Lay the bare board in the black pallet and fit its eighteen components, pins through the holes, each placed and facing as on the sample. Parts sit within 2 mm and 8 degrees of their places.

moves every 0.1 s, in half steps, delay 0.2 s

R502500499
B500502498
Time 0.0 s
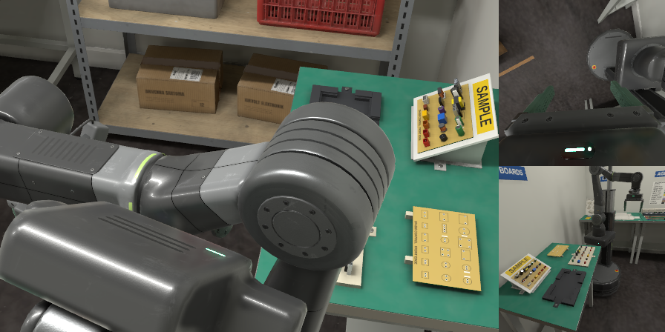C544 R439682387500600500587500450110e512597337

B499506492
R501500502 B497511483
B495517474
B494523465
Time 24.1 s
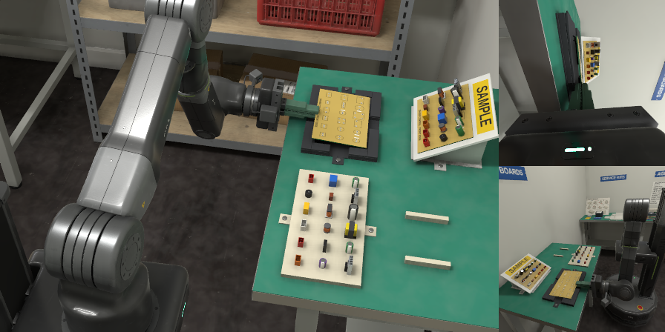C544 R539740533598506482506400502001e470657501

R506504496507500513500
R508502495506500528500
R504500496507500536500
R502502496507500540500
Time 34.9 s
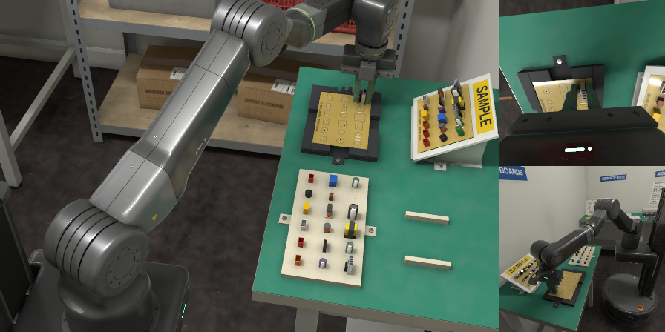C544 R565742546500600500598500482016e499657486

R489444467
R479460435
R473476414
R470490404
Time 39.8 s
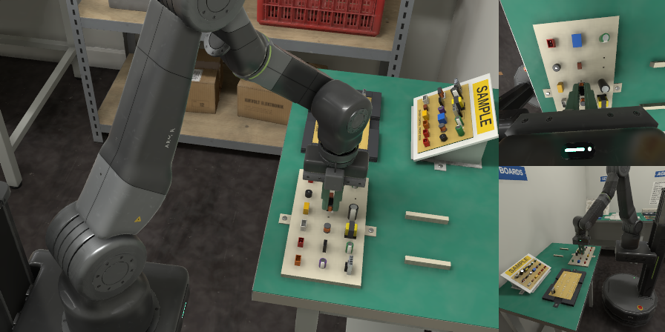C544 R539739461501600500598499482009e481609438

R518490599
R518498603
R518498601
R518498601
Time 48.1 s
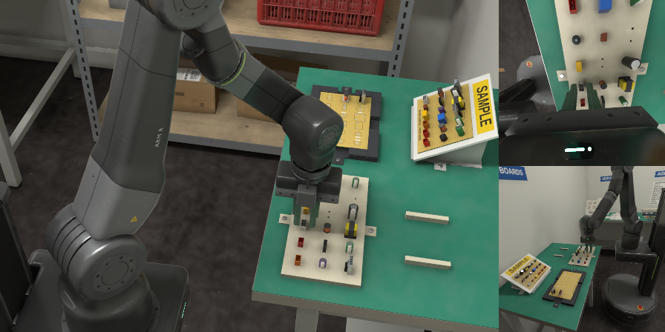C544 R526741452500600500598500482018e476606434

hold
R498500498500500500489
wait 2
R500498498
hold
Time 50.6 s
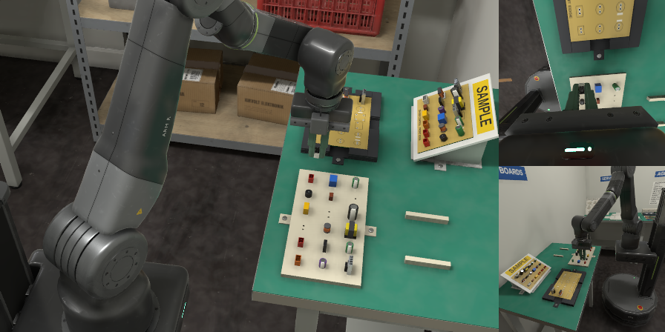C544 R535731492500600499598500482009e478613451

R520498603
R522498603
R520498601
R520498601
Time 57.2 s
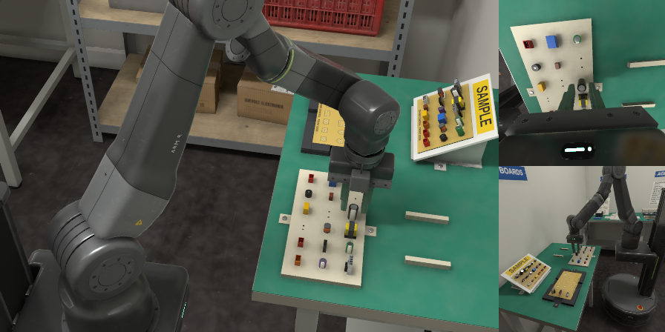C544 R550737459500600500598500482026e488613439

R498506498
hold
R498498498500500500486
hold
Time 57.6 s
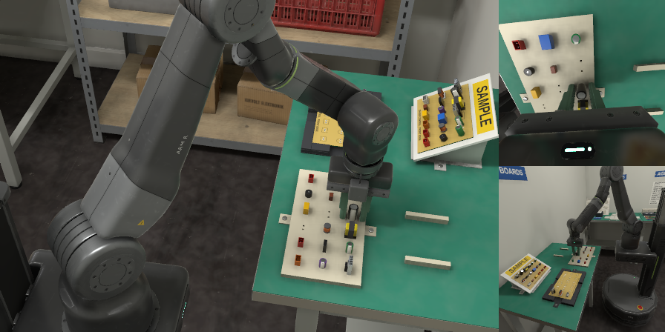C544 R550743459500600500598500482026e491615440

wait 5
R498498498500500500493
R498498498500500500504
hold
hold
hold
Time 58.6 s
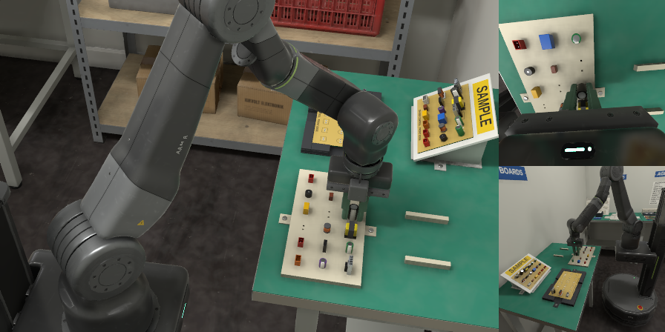C544 R550743459500600500598500482017e491615440

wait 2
R500472500
R500446506
R505440538
R510454573
R514476597
R516492605
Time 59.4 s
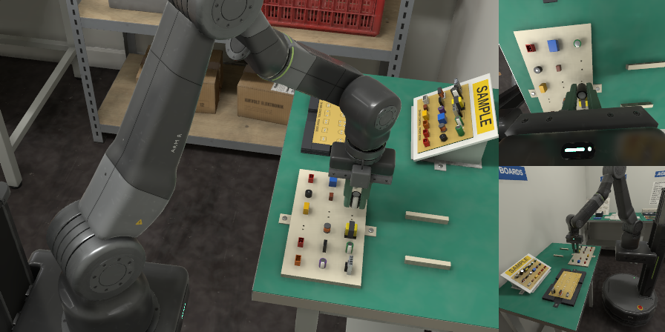C544 R550734462500600500598500482017e487612439

R516498607
R516498607
R516498607
R516498609
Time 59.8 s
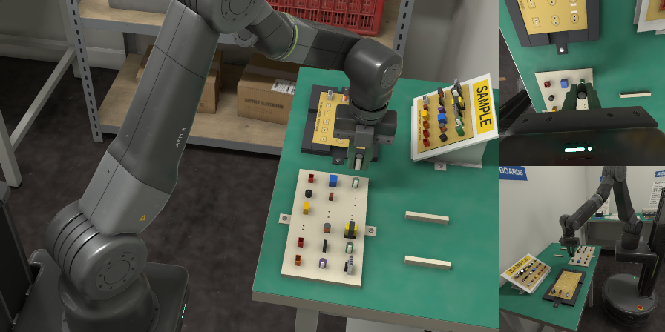C544 R554731481500600499598500482017e489617449

R516496609
R516496607
R516498607
R516498607
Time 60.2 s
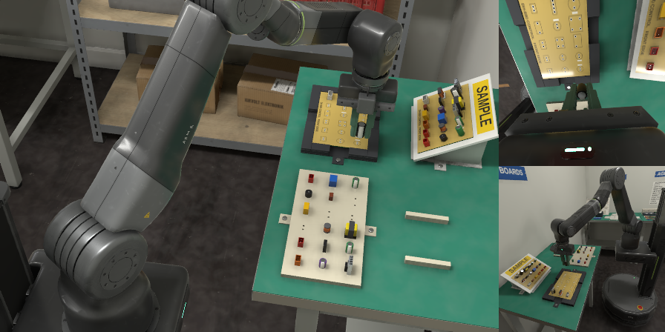C544 R558731505500600499598500482017e492626462

R516500601
R515504589
R509518560
R502528528
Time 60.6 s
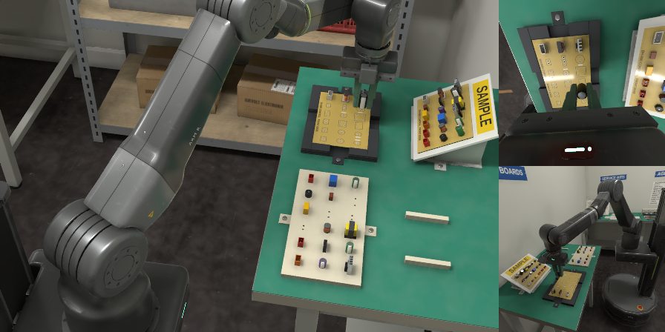C544 R562731528500600499598500482017e496640475

R501520508
hold
hold
R498498496
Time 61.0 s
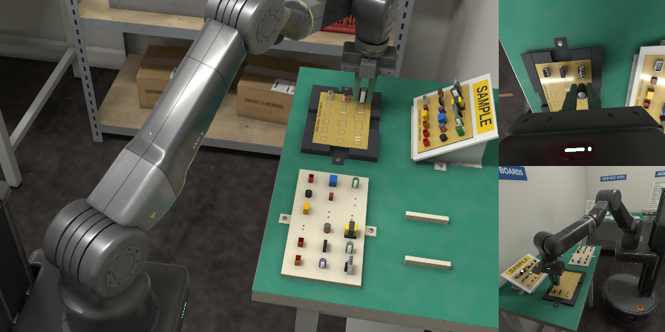C544 R563735539500600499598500482017e498648481

hold
hold
hold
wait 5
R498508500
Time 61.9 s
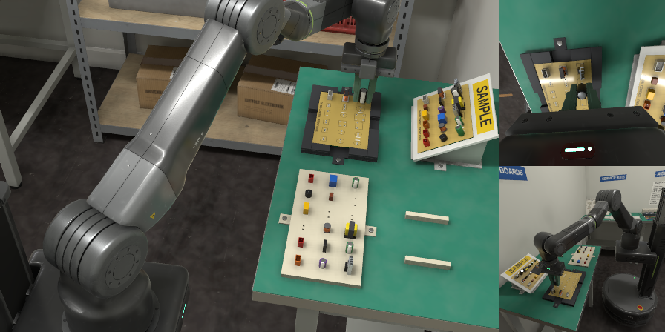C544 R564736539500600500598500482017e498648481

R498518500
R498520500
R498514498
R498510498
R500508498
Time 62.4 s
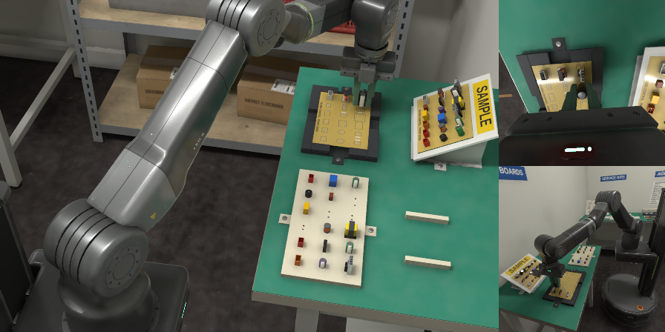C544 R564739539500600500598500482017e498649481

R500506500
R498506498
R498502498
hold
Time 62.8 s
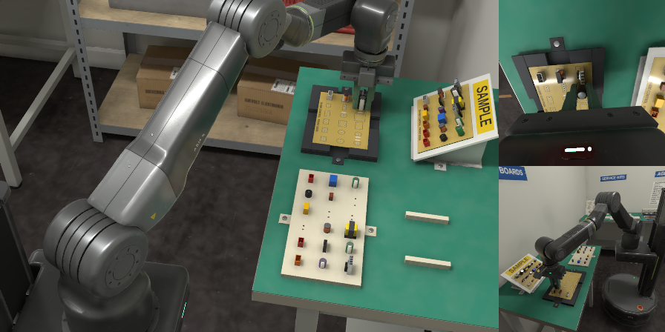C544 R564741539500600500598500482017e498650482

hold
R498498498500500500510
R498498498500500500505
hold
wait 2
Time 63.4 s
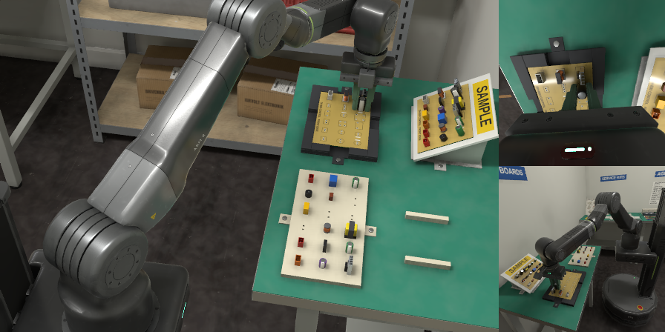C544 R564742539500600500598500482017e498650482

hold
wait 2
R498472498
R498448494
R489444467
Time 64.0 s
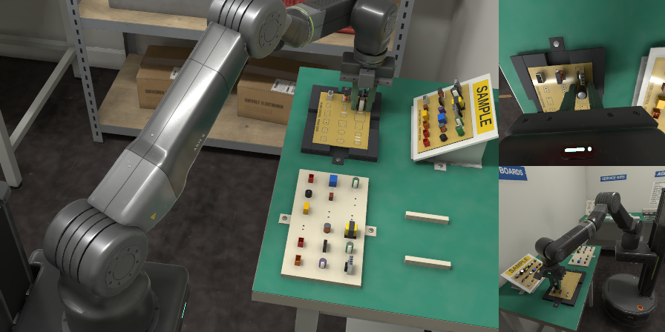C544 R564742539500600500598500482022e498650482

R479460433
R473476408
R470490398500500500492
R470498396
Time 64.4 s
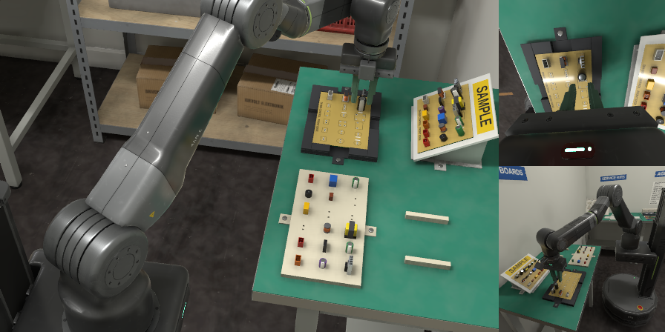C544 R562733532500600500598500482022e496641476

R470498396
R470498396500500500500
R470498396
R470498398
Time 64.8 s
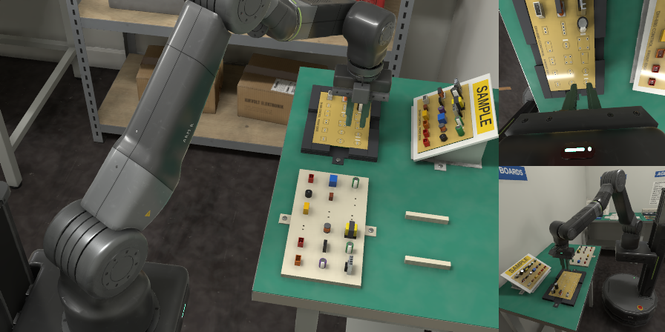C544 R555732511500600500598500482014e491626463

R470498396
R470498396
R470498396
R470498396
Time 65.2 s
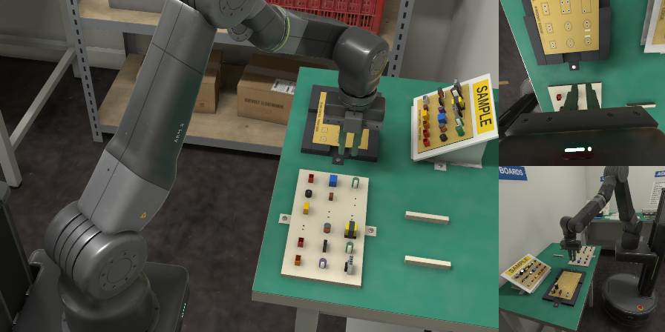C544 R549732489500600500598500482014e486616451

R470498396
R470500398
R470500398
R472498398
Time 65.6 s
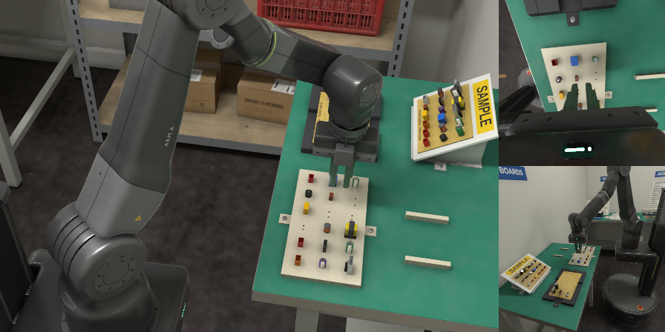C544 R543732467500600501598500482014e481609439

R472500404
R478510429
R487520457
R494516480
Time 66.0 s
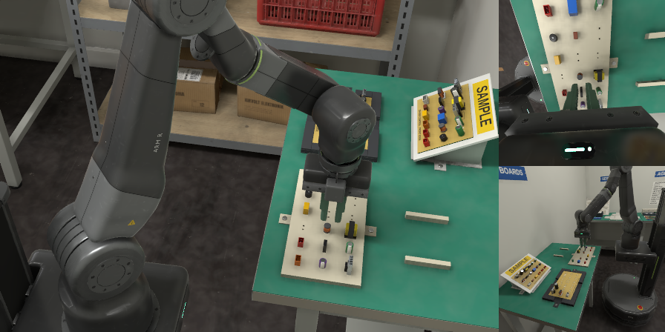C544 R537732448500600501598500482014e476605429

hold
hold
hold
hold
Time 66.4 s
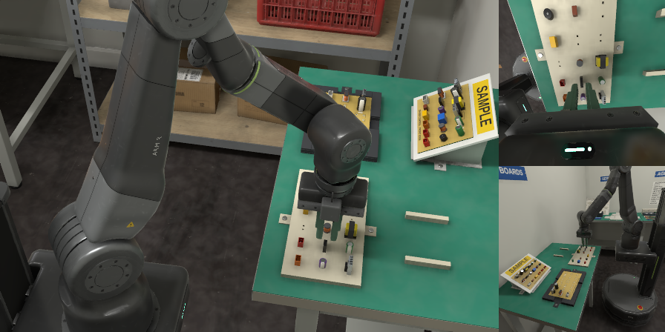C544 R535735440500600500598500482014e477605427

hold
R498500500
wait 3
R500516500
R500532500
R500538498
R498534498
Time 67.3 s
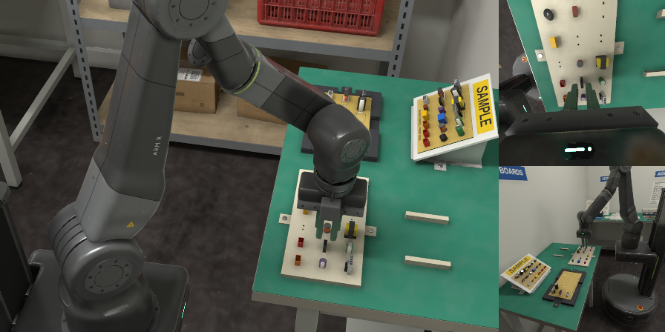C544 R535735440500600500598500482014e478606428

R500520500
R500506500
hold
R498498498500500500486
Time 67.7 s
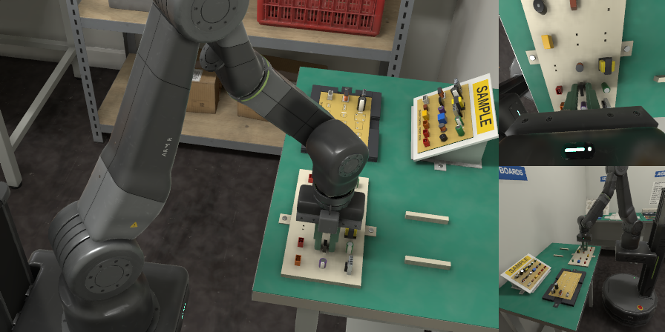C544 R535743440500600500598500482014e483608431

hold
hold
hold
hold
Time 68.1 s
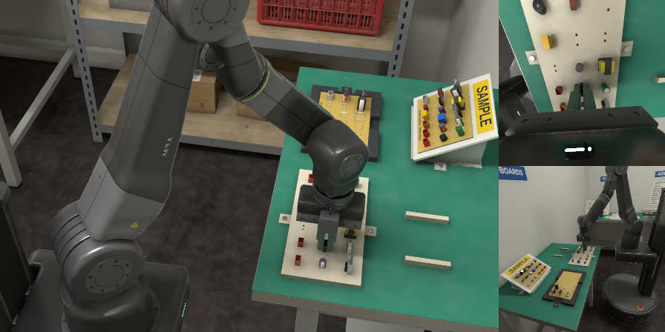C544 R535743440500600500598500482005e483608431

hold
R498472500
R500448506
R505442536
R511456569
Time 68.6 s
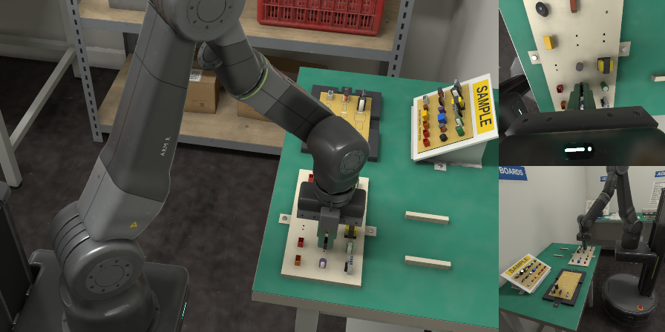C544 R535739440500600500598500482005e482607430

R517476593
R518492603
R518498607
R518498605
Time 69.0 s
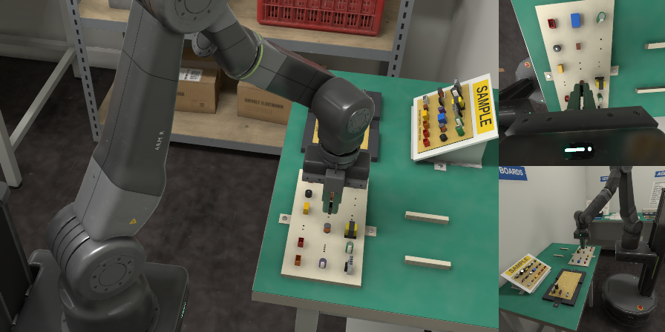C544 R538732453500600500598500482005e477606432

R520498605
R520498605
R518498605
R518498605
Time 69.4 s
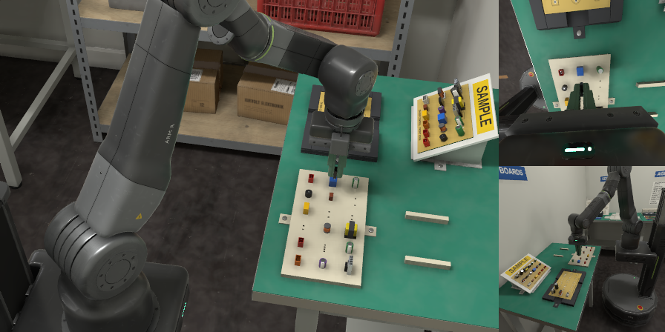C544 R543731479500600499598500482005e481611444

R518498605
R518498605
R518498605
R518498605
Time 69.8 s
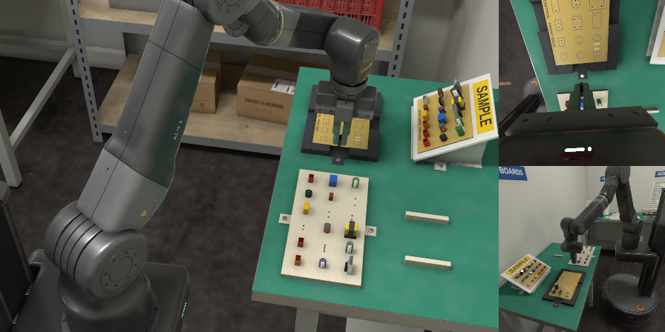C544 R547731502500600499598500482005e485619456

R518498605
R518498605
R518500599
R515504587
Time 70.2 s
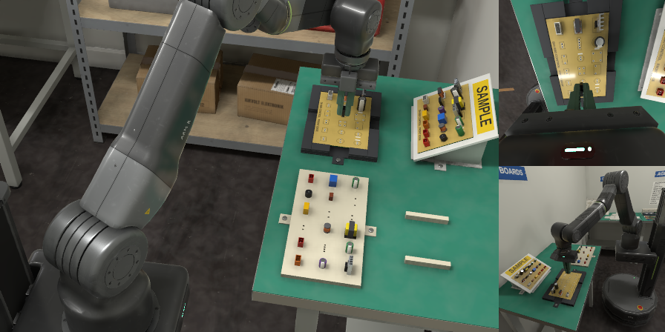C544 R551731525500600499598500482005e489629469

R510518555
R504530526
R501522508
hold
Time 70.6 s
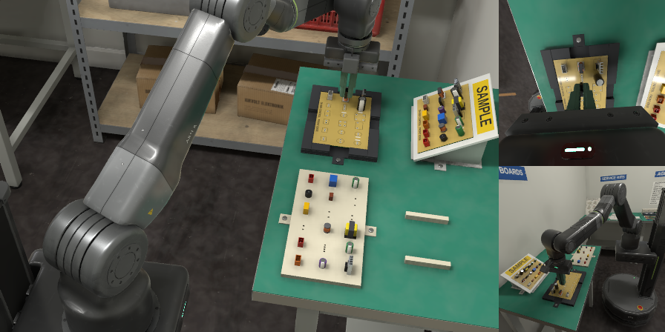C544 R555734540500600500598500482005e492642480

hold
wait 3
R498498496
hold
hold
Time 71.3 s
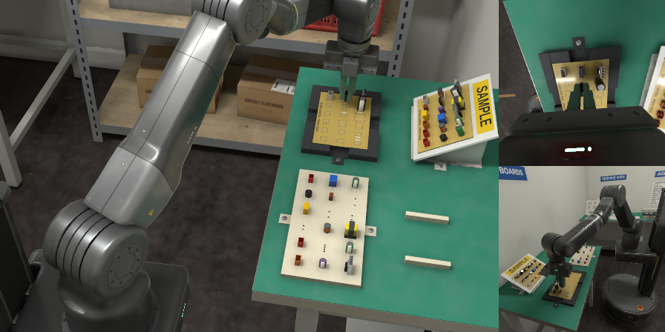C544 R555736541500600500598500482005e492644481

R500496498
hold
hold
hold
hold
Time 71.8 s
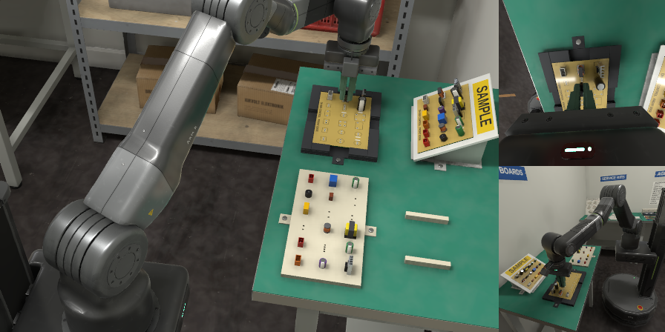C544 R555736541500600500598500482005e492643481

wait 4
R498510500
R498520500
R498520500
R500514498
R500510498
R500508498
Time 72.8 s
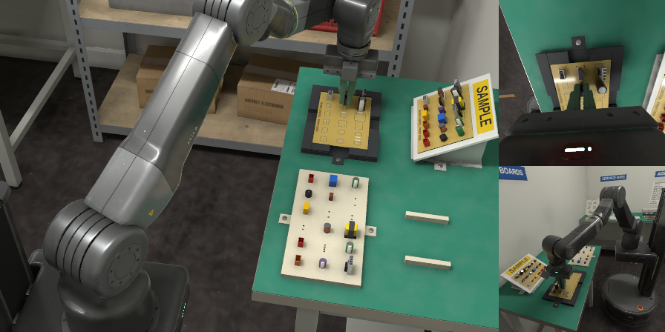C544 R555739541500600500598500482005e493645482

R498506498
R498504498
hold
hold
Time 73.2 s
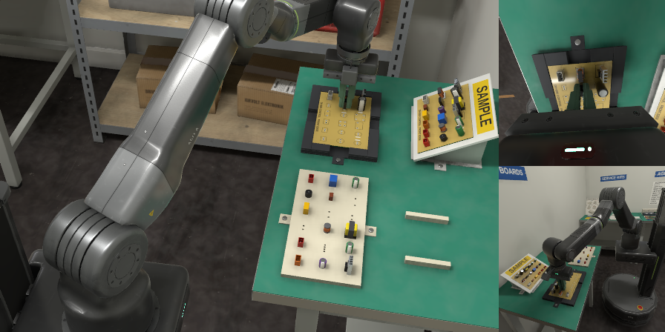C544 R555742541500600500598500482005e493646482

hold
R498498498500500500510
R498498498500500500508
hold
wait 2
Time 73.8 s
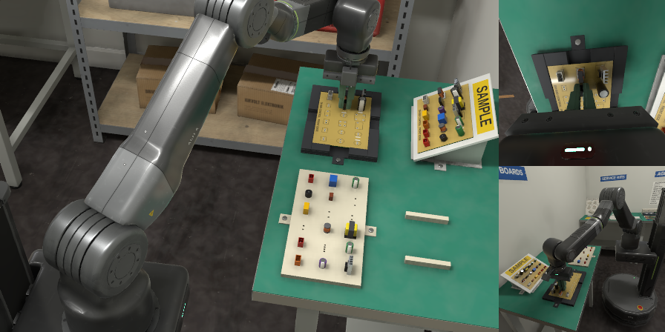C544 R555742541500600500598500482013e493646482

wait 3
R498472498
R497448490
R491444461
R484462425
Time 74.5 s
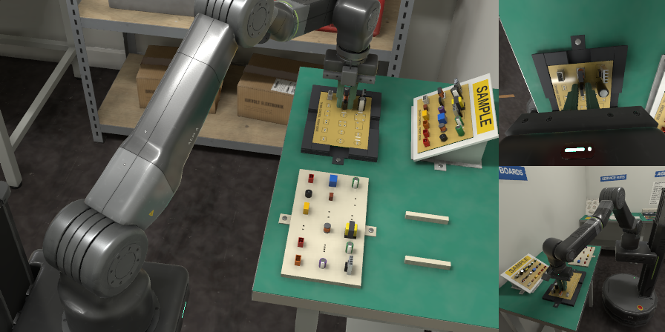C544 R555742541499600500598500482013e493645482

R480478401
R480492393500500500503
R478498391
R478498393
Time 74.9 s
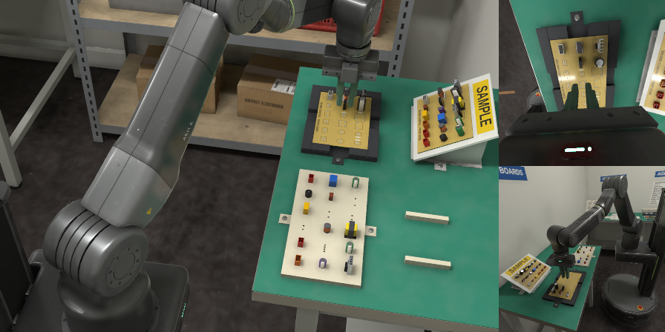C544 R553732530500600500598500482013e490632472

R478498393
R480498391
R478498391
R478498393
